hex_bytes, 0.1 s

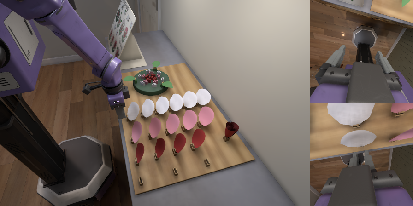R -136 500 447, 5 100 2, 27 0 -96, 21. L -360 299 749, 0 100 0, 30 0 -95, 94. Base. Camera 557, -1 71 71, 100 1 0

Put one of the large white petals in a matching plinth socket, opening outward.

8148008437FB80D7FFCDE800800800800800800000800800800
